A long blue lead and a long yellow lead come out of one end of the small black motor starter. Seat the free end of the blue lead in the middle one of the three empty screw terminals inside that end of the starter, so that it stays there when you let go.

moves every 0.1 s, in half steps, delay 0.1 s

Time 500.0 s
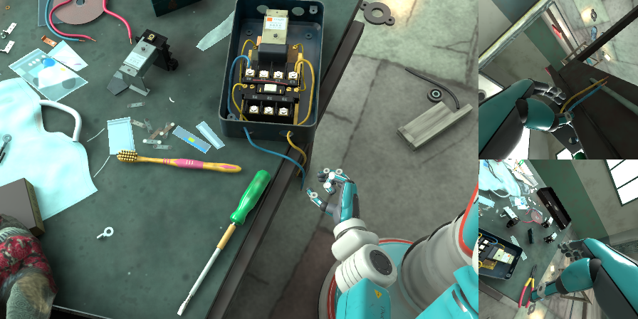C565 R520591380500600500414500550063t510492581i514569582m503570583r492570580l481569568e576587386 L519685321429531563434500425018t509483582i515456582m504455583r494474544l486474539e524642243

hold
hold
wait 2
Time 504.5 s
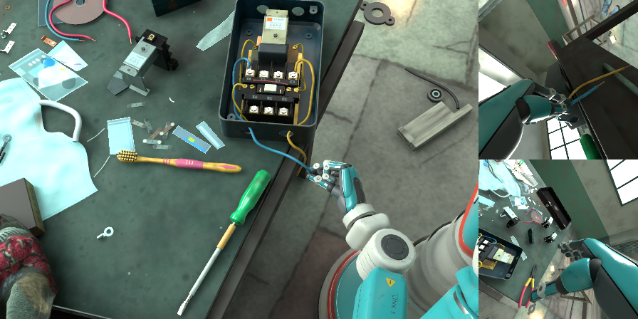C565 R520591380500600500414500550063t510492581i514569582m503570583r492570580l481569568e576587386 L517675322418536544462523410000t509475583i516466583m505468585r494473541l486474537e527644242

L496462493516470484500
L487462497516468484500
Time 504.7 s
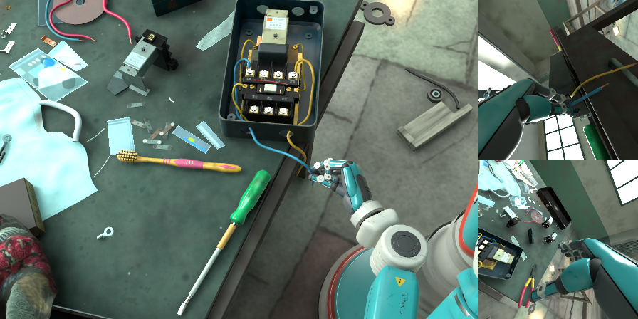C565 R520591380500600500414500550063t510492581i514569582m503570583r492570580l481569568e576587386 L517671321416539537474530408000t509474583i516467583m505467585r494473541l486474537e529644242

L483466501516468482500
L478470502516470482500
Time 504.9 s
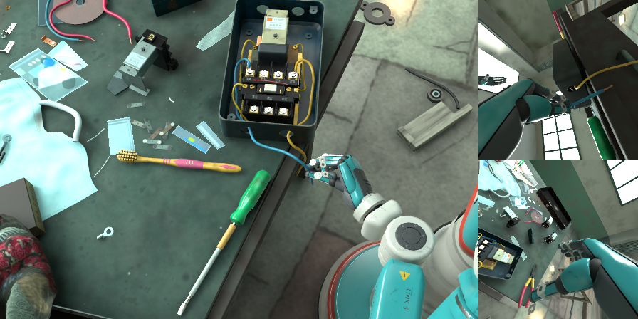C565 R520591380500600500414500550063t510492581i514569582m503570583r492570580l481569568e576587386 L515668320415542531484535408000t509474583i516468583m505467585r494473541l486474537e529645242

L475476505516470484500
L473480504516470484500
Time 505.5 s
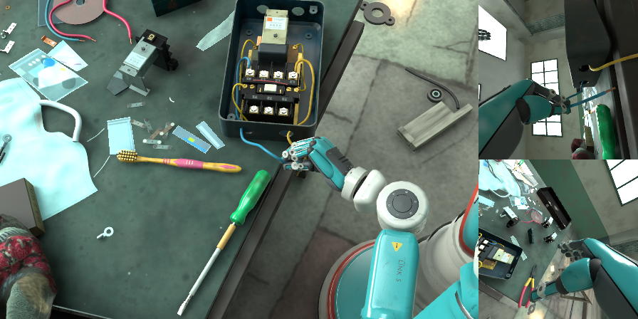C565 R520591380500600500414500550063t510492581i514569582m503570583r492570580l481569568e576587386 L506661321418557509526550417000t509474583i515468582m505466585r494473541l486474537e530650250

L471478496514470483500t502489497
L469480494514470483500
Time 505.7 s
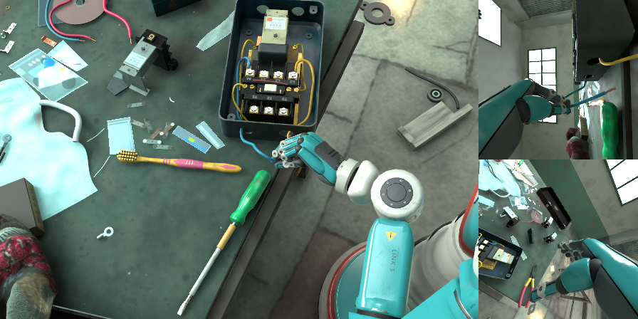C565 R520591380500600500414500550063t510492581i514569582m503570583r492570580l481569568e576587386 L503659321421562503538552423000t509474583i515469582m505466585r494473541l486474537e530651253

L468482495514470483500
L467482498516470482500
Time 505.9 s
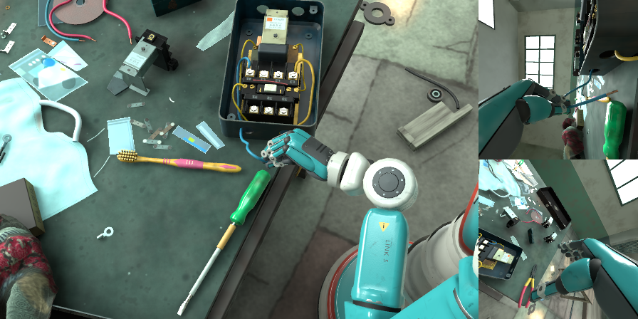C565 R520591380500600500414500550063t510492581i514569582m503570583r492570580l481569568e576587386 L500658320424565499547553429000t508474583i515469582m505466585r494473541l486474537e530652254

L470480501516470482500
L473478502514470483500
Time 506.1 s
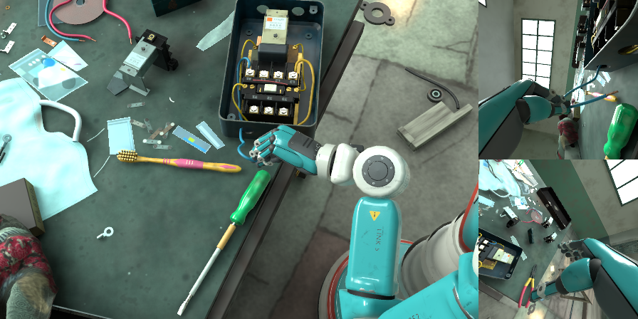C565 R520591380500600500414500550063t510492581i514569582m503570583r492570580l481569568e576587386 L496656321431572494560553440000t508474583i515469582m505466586r494473541l486474537e529654260

L478476505514470483500
L481476508515470480500
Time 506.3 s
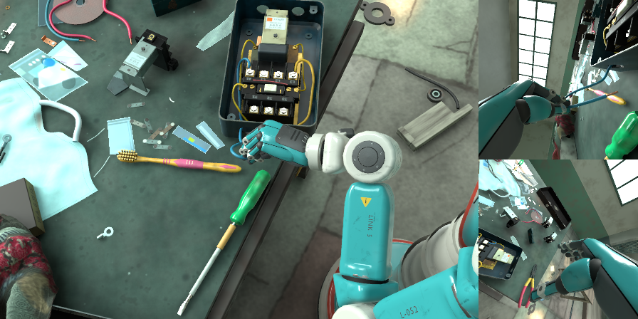C565 R520591380500600500414500550063t510492581i514569582m503570583r492570580l481569568e576587386 L494653321437577491570551450000t508474583i515469582m506465586r494473541l486474537e529654265

L481478515515472480500
L482484522516472482500
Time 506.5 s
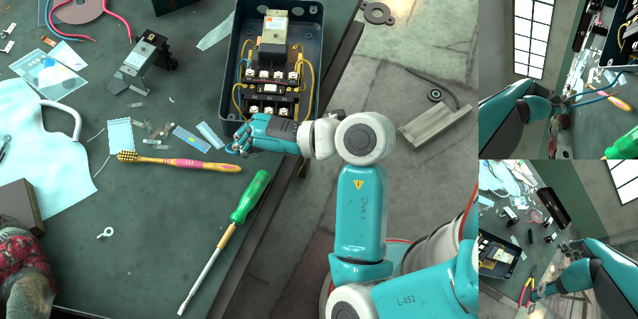C565 R520591380500600500414500550063t510492581i514569582m503570583r492570580l481569568e576587386 L492652322443581489577549459000t508474583i515469582m506465586r494473541l486474537e529655268

L487494531514470483500
L489502537513470481500e497486569
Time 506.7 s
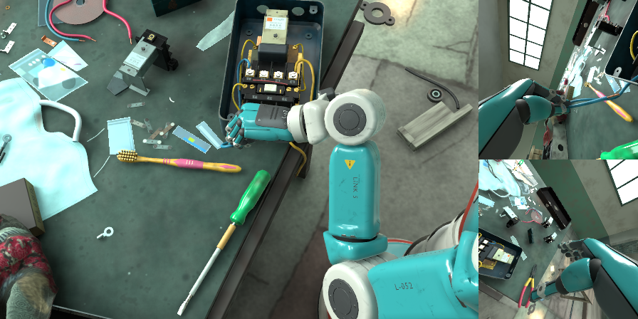C565 R520591380500600500414500550063t510492581i514569582m503570583r492570580l481569568e576587386 L490651326451586487585544473000t508474583i515469582m505466586r494473541l486474537e529654279

L489508543515472480500
L488514546515472480500
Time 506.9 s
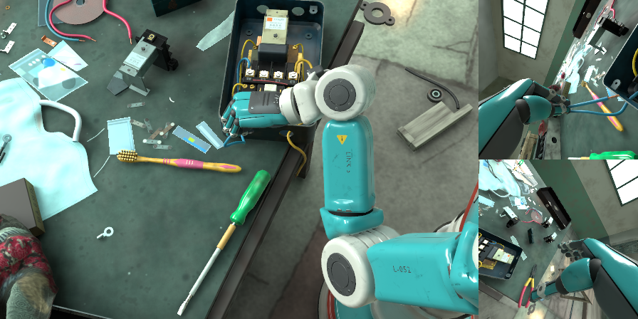C565 R520591380500600500414500550063t510492581i514569582m503570583r492570580l481569568e576587386 L489652331459590487591539484000t508474583i515468583m505466585r494473541l486474537e529652286

L488520546515472480500e495474561
L487520544514472483500e484466550
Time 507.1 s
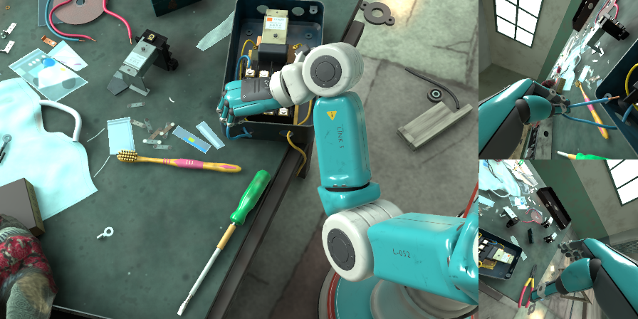C565 R520591380500600500414500550063t510492581i514569582m503570583r492570580l481569568e576587386 L488653335466593488594534493000t508474583i515468583m505466585r494473541l486474537e529651290

L487516534511478485500e485468538
L494508521507486489500e490476526
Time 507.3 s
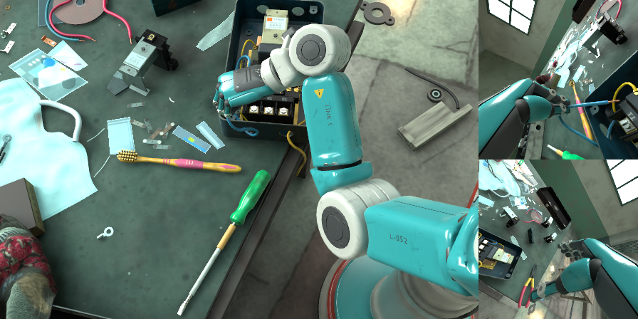C565 R520591380500600500414500550063t510492581i514569582m503570583r492570580l481569568e576587386 L486656341474596489596527506000t508473583i515468583m505466585r494473541l486474537e527646297

L507498505496494495500e489482515
L516490492483502498500e484484506
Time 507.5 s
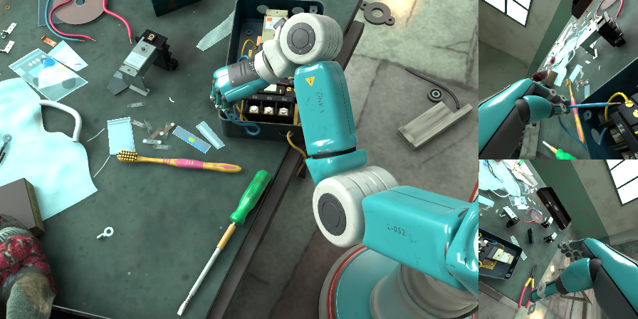C565 R520591380500600500414500550063t510492581i514569582m503570583r492570580l481569568e576587386 L487656342476596488597525508000t508473583i515468582m505466585r494473541l486474537e526645299

L524484485472506500500e487486506
L531482485464506501500e518500519
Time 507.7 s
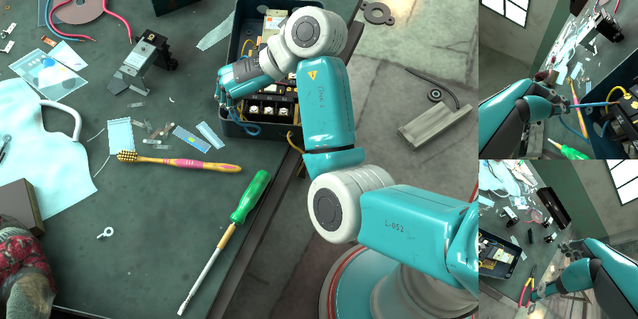C565 R520591380500600500414500550063t510492581i514569582m503570583r492570580l481569568e576587386 L489654341476595479597525504000t508473583i515468583m505467585r494473541l486474537e524643299

L536486484463506499500e547512529
L536490481462506498500e554516525
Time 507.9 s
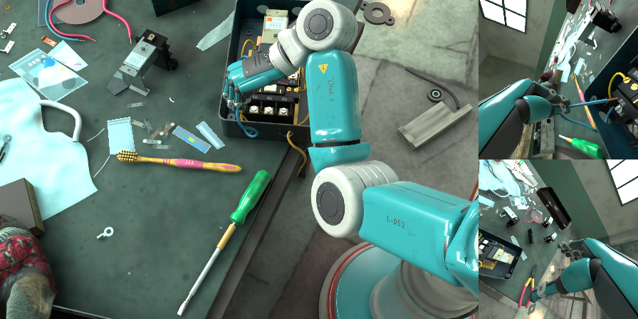C565 R520591380500600500414500550063t510492581i514569582m503570583r492570580l481569568e576587386 L492653340476592470597525499000t508473583i515468583m505466585r494473541l486474537e526644300

L535494479460506499500e548512520
L532498482463506499500e541510515
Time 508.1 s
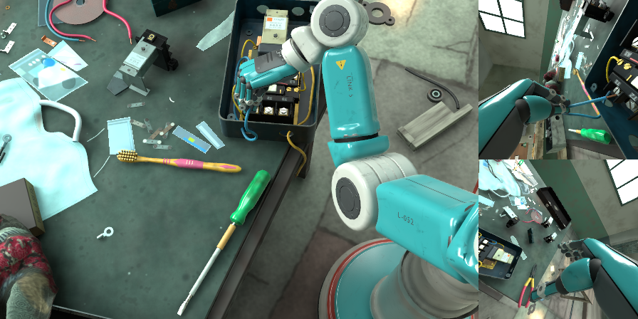C565 R520591380500600500414500550063t510492581i514569582m503570583r492570580l481569568e576587386 L497652337475585454597524492000t508473583i515468583m505466585r494473541l486474537e535646303

L527500486469506500500e532506510
L521502488477504501500e521504506
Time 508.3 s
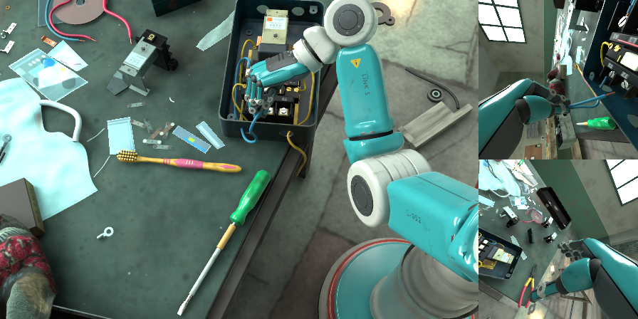C565 R520591380500600500414500550063t510492581i514569582m503570583r492570580l481569568e576587386 L499652336474579445597522487000t508473583i515468583m505466585r494473541l486474537e538648304

Le510502502
L503500495497500500500
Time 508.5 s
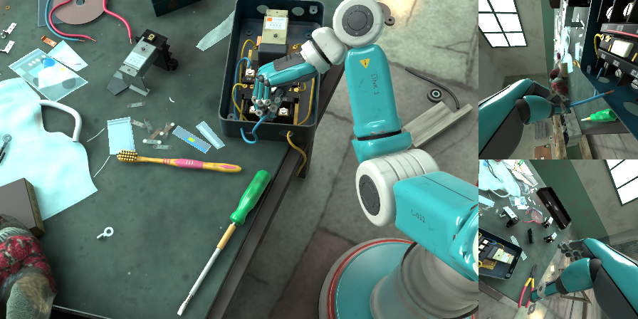C565 R520591380500600500414500550063t510492581i514569582m503570583r492570580l481569568e576587386 L501652335474577442596522486000t508473583i515468583m505466585r494473541l486474537e539648304

hold
hold
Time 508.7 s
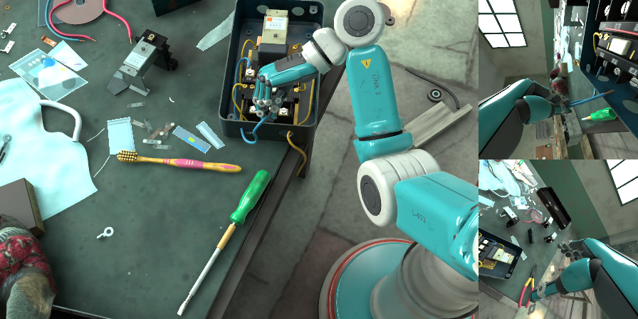C565 R520591380500600500414500550063t510492581i514569582m503570583r492570580l481569568e576587386 L501652335474576441597522485000t508473583i515468583m505466585r494473541l486474537e540648304

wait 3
L501500494
hold
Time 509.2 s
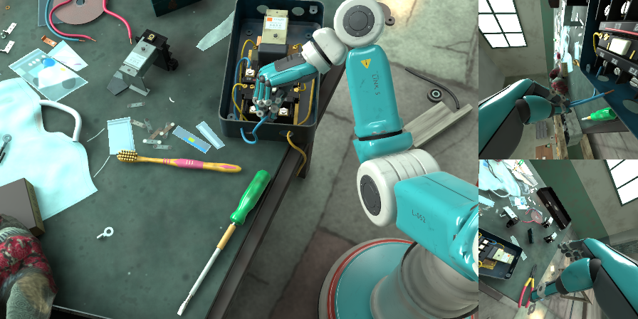C565 R520591380500600500414500550063t510492581i514569582m503570583r492570580l481569568e576587386 L501652335474577441597522485000t508473583i515468583m505466585r494473541l486474537e540648304

hold
L502498496
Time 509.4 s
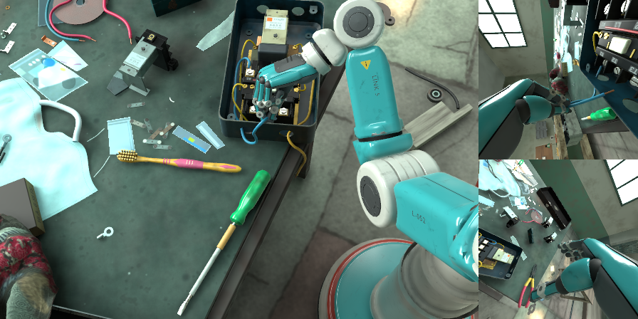C565 R520591380500600500414500550063t510492581i514569582m503570583r492570580l481569568e576587386 L501652334474577441597522485000t508473583i515468583m505466585r494473541l486474537e540648304

hold
L502498496505498503500
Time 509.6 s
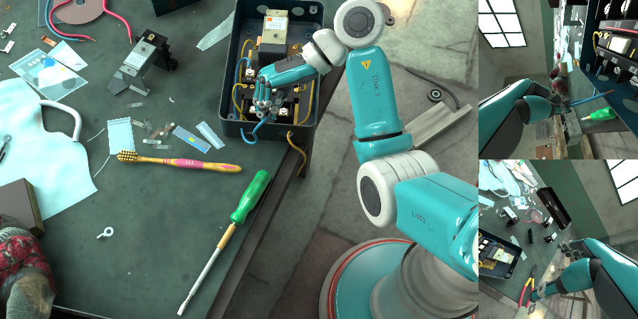C565 R520591380500600500414500550063t510492581i514569582m503570583r492570580l481569568e576587386 L501652334474577441597522485000t508473583i515468583m505466585r494473541l486474537e540648304

L500498497518494506500
L499498496525492508500e496504493
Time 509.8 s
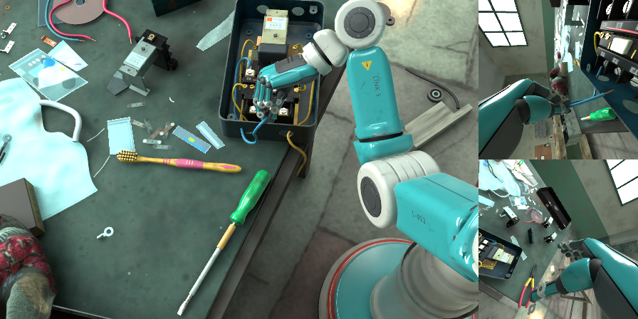C565 R520591380500600500414500550063t510492581i514569582m503570583r492570580l481569568e576587386 L501652335473579445596524489000t508473583i515468583m505466585r494473541l486474537e540649304

L501498494528492508500
L501498494529492510500e494504489
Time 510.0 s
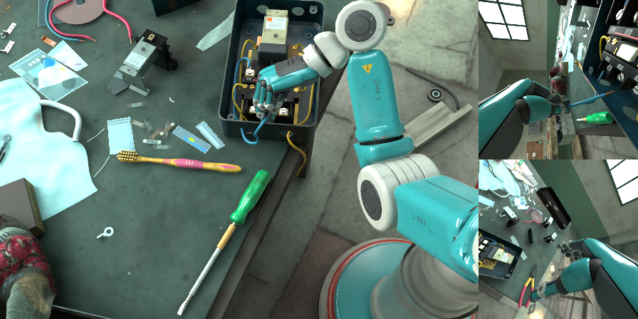C565 R520591380500600500414500550063t510492581i514569582m503570583r492570580l481569568e576587386 L501652334472583452596528494000t508473583i515468583m505466585r494473541l486474537e540649303

L502498496529492510500
L501500494529490510500e494504489
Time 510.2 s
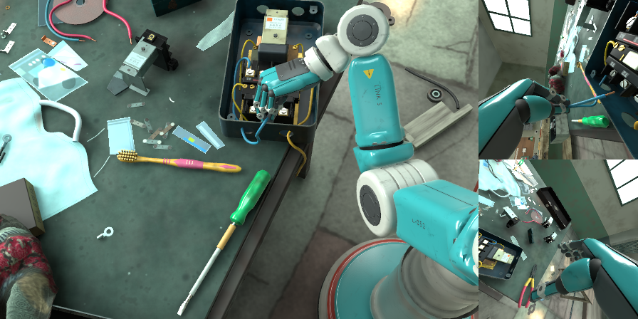C565 R520591380500600500414500550063t510492581i514569582m503570583r492570580l481569568e576587386 L501652335471587461595532500000t508473583i515468583m505466585r494473541l486474537e540650301

L501500494528490508500
L502498496521494506500e494504492
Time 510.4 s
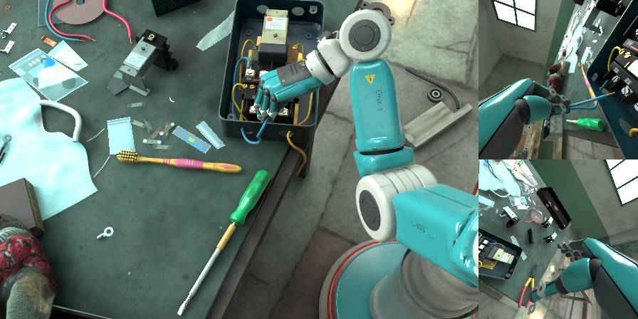C565 R520591380500600500414500550063t510492581i514569582m503570583r492570580l481569568e576587386 L500653334469589467594534506000t508473583i515468583m505466585r494473541l486474537e539651301

L502498496511498504500
hold
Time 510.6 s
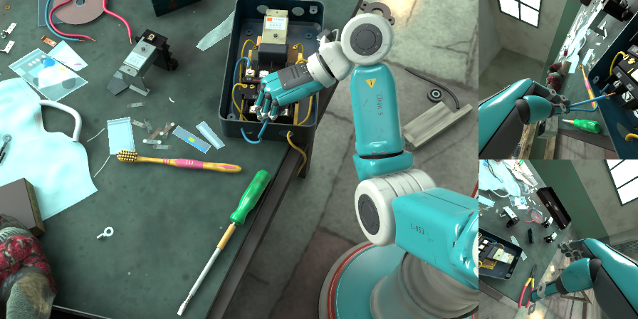C565 R520591380500600500414500550063t510492581i514569582m503570583r492570580l481569568e576587386 L501653335468591473593536510000t508473583i515468583m505466585r494473541l486474537e539651299

hold
L497504500
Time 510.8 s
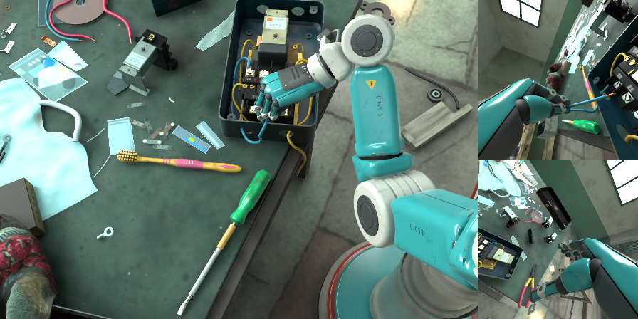C565 R520591380500600500414500550063t510492581i514569582m503570583r492570580l481569568e576587386 L500653335468591473593536510000t508473583i515468583m505466585r494473541l486474537e539651299

L494510502e490496500
L496514501e487496497
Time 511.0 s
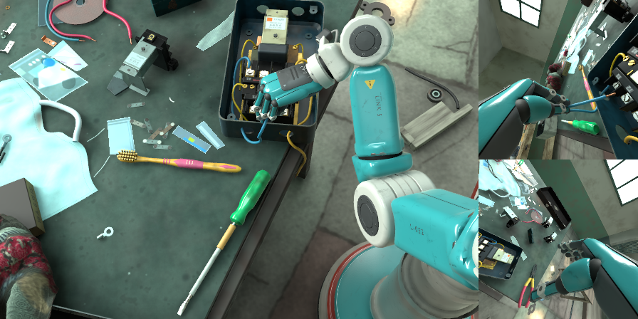C565 R520591380500600500414500550063t510492581i514569582m503570583r492570580l481569568e576587386 L500654335468591473593536510000t508473583i515468583m505466585r494473541l486474537e538651299

L497514500e492498496
L499508498
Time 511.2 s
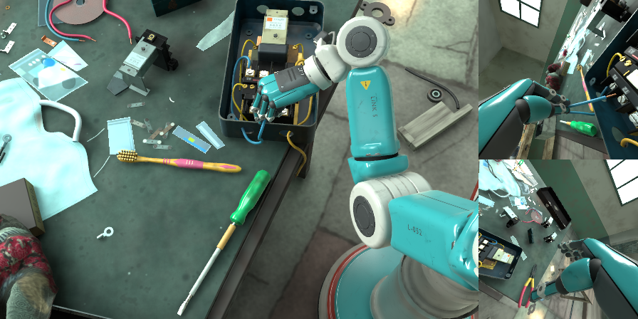C565 R520591380500600500414500550063t510492581i514569582m503570583r492570580l481569568e576587386 L499655335468591473593536510000t508473583i515468583m505466585r494473541l486474537e537651298

hold
L502500496
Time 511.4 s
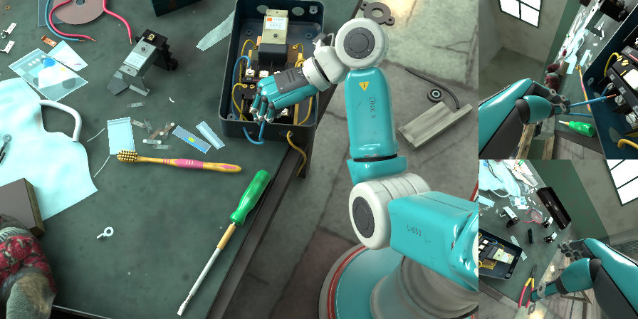C565 R520591380500600500414500550063t510492581i514569582m503570583r492570580l481569568e576587386 L499656335468591473593536510000t508473583i515468583m505466585r494473541l486474537e537651298

hold
hold
L497500500
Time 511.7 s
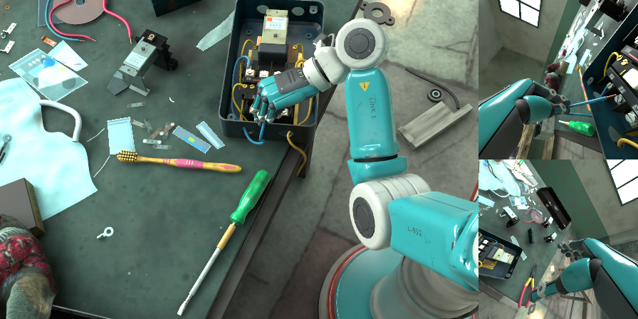C565 R520591380500600500414500550063t510492581i514569582m503570583r492570580l481569568e576587386 L499656335468591473593536510000t508473583i515468583m505466585r494473541l486474537e537651298

L494502502e488492505
L494504502e486492501
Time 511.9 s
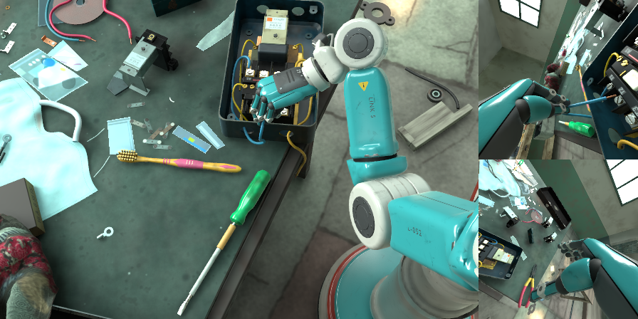C565 R520591380500600500414500550063t510492581i514569582m503570583r492570580l481569568e576587386 L499656336468591473593536510000t508473583i515468583m505466585r494473541l486474537e537651298

L496508498e489496499
L499510493506500501500e491502492
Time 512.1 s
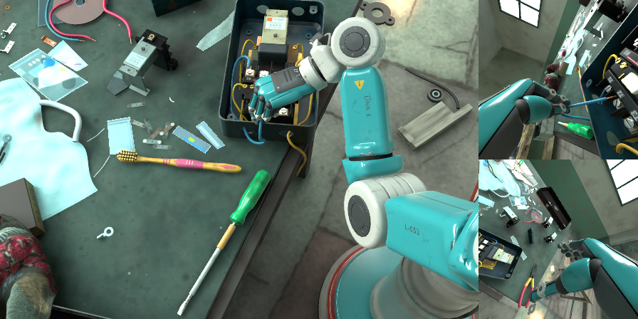C565 R520591380500600500414500550063t510492581i514569582m503570583r492570580l481569568e576587386 L498657336468591473593536510000t508473583i515468583m505466585r494473541l486474537e535650298

L501510489510500500500e493506485
L502514483516500500500e492510478
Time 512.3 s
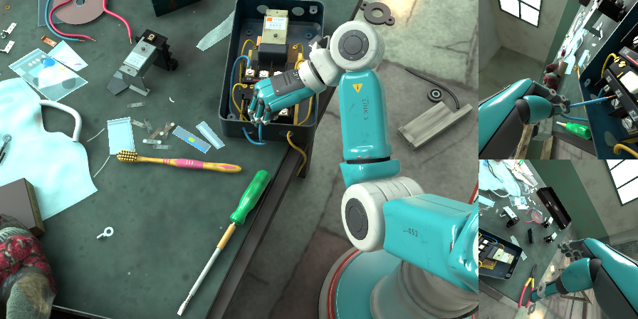C565 R520591380500600500414500550063t510492581i514569582m503570583r492570580l481569568e576587386 L498658336468591475593536511000t508473583i515468583m505466585r494473541l486474537e535651297

L500516482518500500500e491510471
L500516484516500500500e495508475
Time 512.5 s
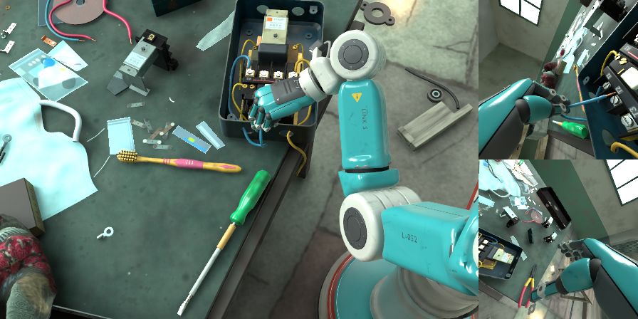C565 R520591380500600500414500550063t510492581i514569582m503570583r492570580l481569568e576587386 L498660334468593482593535513000t508473583i515468583m505466585r494473541l486474537e534653293

L501512489512500498500
L502506493
